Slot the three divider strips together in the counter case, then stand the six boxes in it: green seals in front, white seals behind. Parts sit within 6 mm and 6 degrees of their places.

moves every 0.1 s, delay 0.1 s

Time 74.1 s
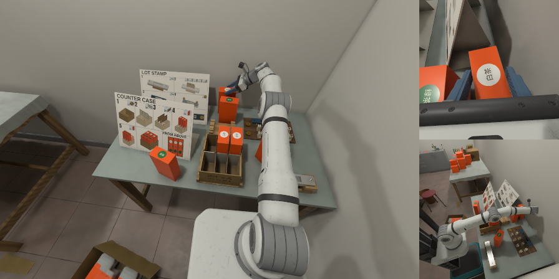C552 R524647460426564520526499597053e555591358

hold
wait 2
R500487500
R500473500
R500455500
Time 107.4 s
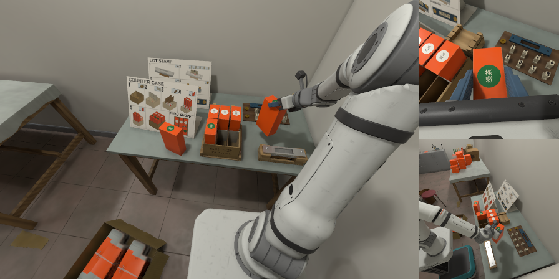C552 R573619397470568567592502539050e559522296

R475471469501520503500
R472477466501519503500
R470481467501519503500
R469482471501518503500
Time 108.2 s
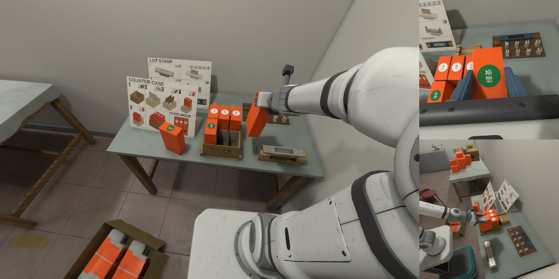C552 R551602376501563578600506493050e539514255

R471488496501503501500
R474491498499502502500
R472491500496502502500
R466493500494501503500
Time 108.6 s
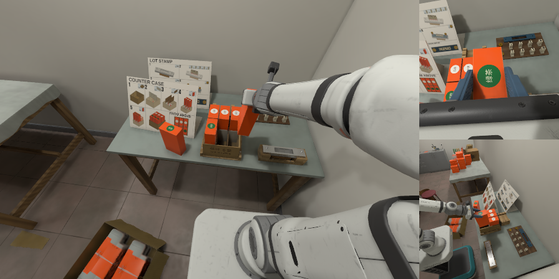C552 R540598375505562578599507488050e540514248

R461498501495500503500
R462505503
R469515506
R477523507500500501500
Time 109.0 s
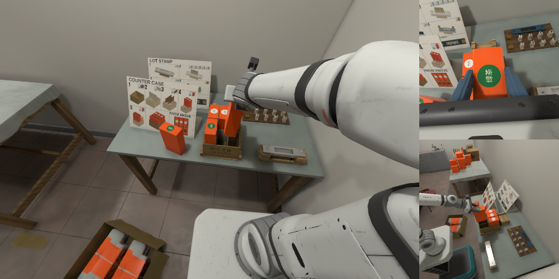C552 R525598375505567574599508487050e542514251

R485528507
R491529506
R494527505
R496524505
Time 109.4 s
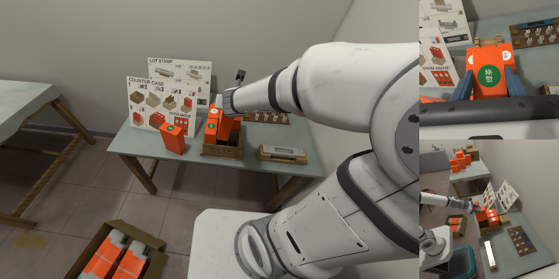C552 R519609378504566575599509487050e540513262

R497520504
R498516503
R499509501
hold
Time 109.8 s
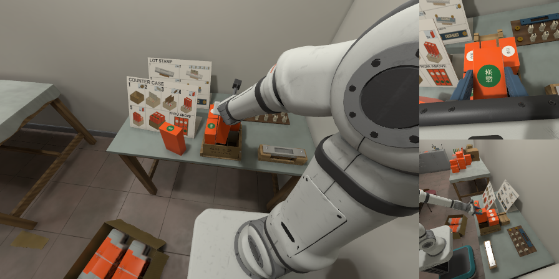C552 R518617380504567575599508487050e537514271

hold
hold
R500499500
R501499502
R501500503501500500500
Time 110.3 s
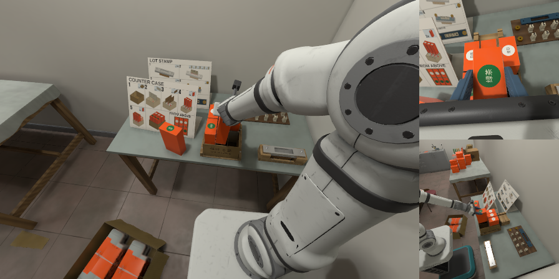C552 R518617380504567574599509487050e537514272

R501501503
R501501500
R502501499
R502502498
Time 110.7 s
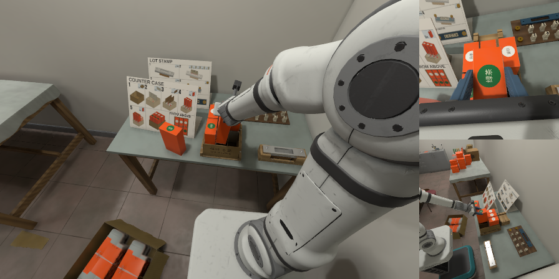C552 R518618381504566575599509487050e536514273

R502504497
R501504497
R502504497
R502504497
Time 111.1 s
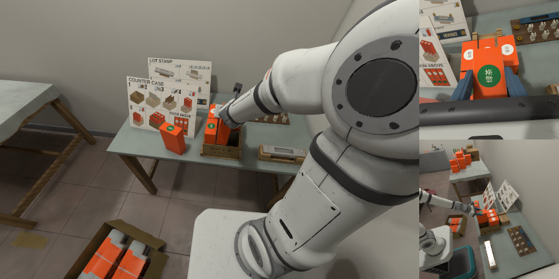C552 R519620380504566575599509487050e536514273

R502504497
R502504498
R501502499500500499500
hold
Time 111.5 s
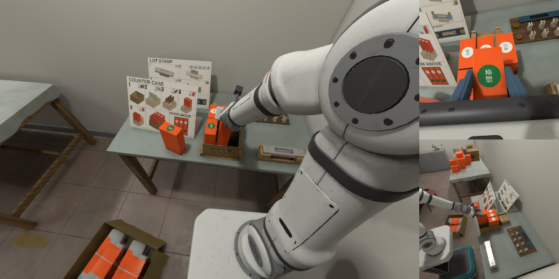C552 R520622379504566575599509487050e536514274

hold
hold
R497509503499500499500
R493519506498500498500
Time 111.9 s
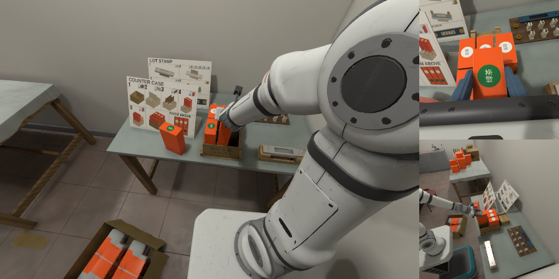C552 R520622379505566575599508487050e536514274

R492531507497500498500
R495535505497500498500
R498532502
R499525501499500500500
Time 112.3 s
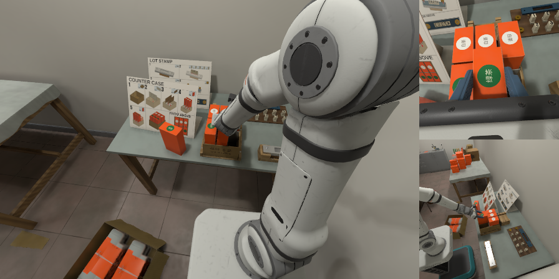C552 R517635381507569572599504487050e531517286

R500514499
hold
hold
hold
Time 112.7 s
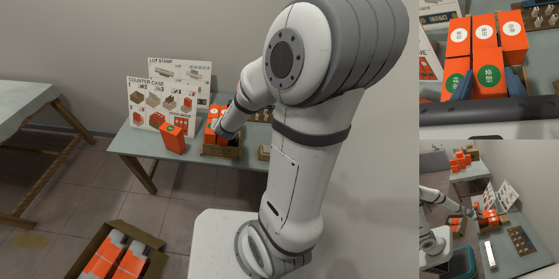C552 R517640381507569572599504486050e529520293

hold
R500501500
R500504500
R500505500
R500505500
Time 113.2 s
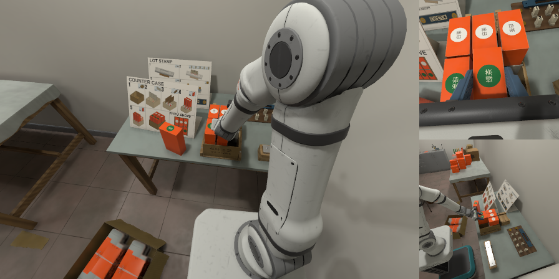C552 R517641382507569572599504487050e529520294

R500505499499500499500
R499506499
R498505500500500499500
R498505500
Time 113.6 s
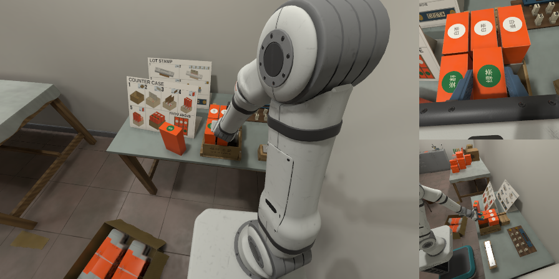C552 R517643381507570571599503487050e528521296

R499503500500500499500
R500501500500500499510
R501500500500500500505
hold
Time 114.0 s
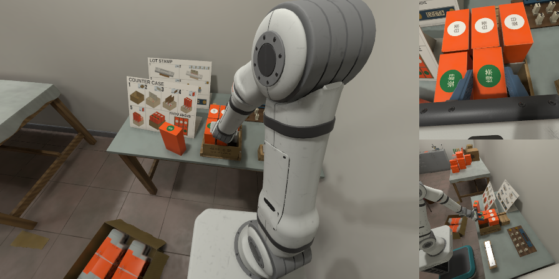C552 R517644382508569572599502486050e527522298

hold
hold
hold
R499489500499497498500
R498477499498494497530
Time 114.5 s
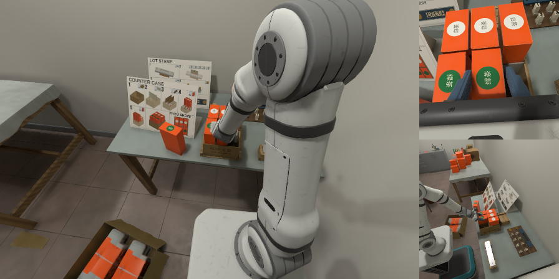C552 R517644382508569572599503486055e527521298

R492465498498489497500
R484462497497485497500
R474468498496482497500
R467478497496481498500
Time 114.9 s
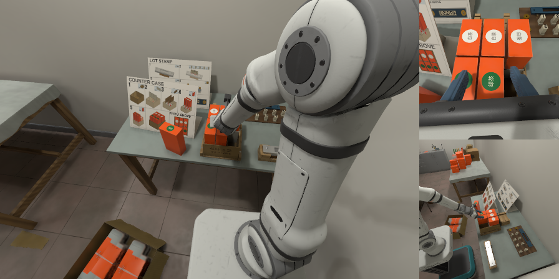C552 R514633381501571570600498500075e532517286

R463489497496480498500
R463495496496480498500
R463499496496480499500
R464500496496480500500
